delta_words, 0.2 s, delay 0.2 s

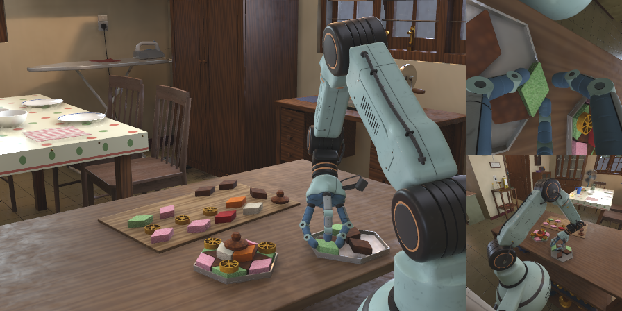R 203 513 1208, -5 74 -67, -90 -33 -29, 37, tips 0 -29 147, 17 10 144, -26 16 147. Base. Camera 551, 0 25 97, 100 1 0

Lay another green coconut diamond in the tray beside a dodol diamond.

R up 14 open 23t500491500i514508503m493503500 B500500500
